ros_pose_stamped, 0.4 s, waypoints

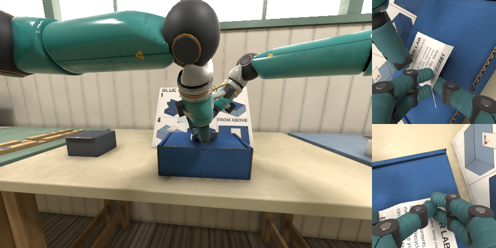R 618 11 909, 9 61 -79, 99 -15 0, 0, tips 0 -5 145, 12 4 147, -12 5 146. L 537 4 912, 70 -7 -71, -68 -39 -63, 0, tips 0 6 144, 12 -9 146, -12 -8 146. Base. Camera 192 9 999, 98 9 -17, 9 -100 0
right_pose: {position: {x: 0.6184, y: 0.0106, z: 0.9090}, orientation: {x: -0.717, y: -0.616, z: -0.247, w: 0.212}}
right_gripper: {position: 0.0000}
right_thumb: {thumb_x: 0.0000, thumb_y: -0.0047, thumb_z: 0.1454}
right_index: {index_x: 0.0115, index_y: 0.0042, index_z: 0.1466}
right_middle: {middle_x: -0.0115, middle_y: 0.0047, middle_z: 0.1463}
left_pose: {position: {x: 0.5371, y: 0.0038, z: 0.9119}, orientation: {x: -0.763, y: 0.523, z: -0.333, w: 0.183}}
left_gripper: {position: 0.0000}
left_thumb: {thumb_x: 0.0000, thumb_y: 0.0059, thumb_z: 0.1436}
left_index: {index_x: 0.0115, index_y: -0.0088, index_z: 0.1460}
left_middle: {middle_x: -0.0115, middle_y: -0.0080, middle_z: 0.1456}
base: {forward: 0.0000, left: 0.0000, turn_left: 0.000}

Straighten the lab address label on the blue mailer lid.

right_pose: {position: {x: 0.6163, y: -0.0140, z: 0.8984}, orientation: {x: -0.717, y: -0.616, z: -0.248, w: 0.213}}
right_thumb: {thumb_x: 0.0000, thumb_y: -0.0027, thumb_z: 0.1446}
right_index: {index_x: 0.0115, index_y: 0.0018, index_z: 0.1460}
right_middle: {middle_x: -0.0115, middle_y: 0.0031, middle_z: 0.1458}
left_pose: {position: {x: 0.5372, y: 0.0036, z: 0.9116}, orientation: {x: -0.763, y: 0.523, z: -0.332, w: 0.183}}
left_thumb: {thumb_x: 0.0000, thumb_y: 0.0102, thumb_z: 0.1437}
left_index: {index_x: 0.0115, index_y: -0.0128, index_z: 0.1460}
left_middle: {middle_x: -0.0115, middle_y: -0.0099, middle_z: 0.1458}
base: {forward: 0.0002, left: 0.0001, turn_left: 0.000}
